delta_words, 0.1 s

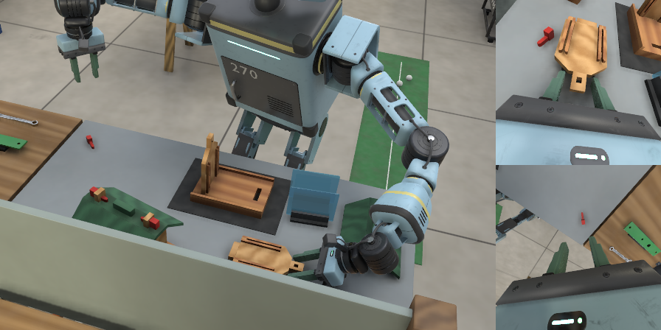R -391 781 1246, 0 100 -1, -83 0 -56, 40. L 181 1000 788, -78 58 22, 28 0 96, 50. Base. Camera 1022, 4 65 76, 100 -6 0

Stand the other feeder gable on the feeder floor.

R right 0 L right 0 close 40
